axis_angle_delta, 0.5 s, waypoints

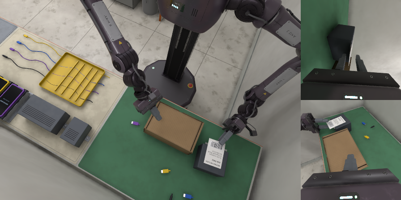R 543 104 148, 23 67 -71, 95 -32 0, 0. L 493 401 79, 95 -29 -9, 10 2 99, 30. Base. Camera 779 145 910, -35 -13 -93, -46 89 5

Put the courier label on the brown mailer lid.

right position: 0.0 0.0 0.0
left position: 0.0 0.0 0.0; gripper: 0.0
base: 0.0 0.0 0.0
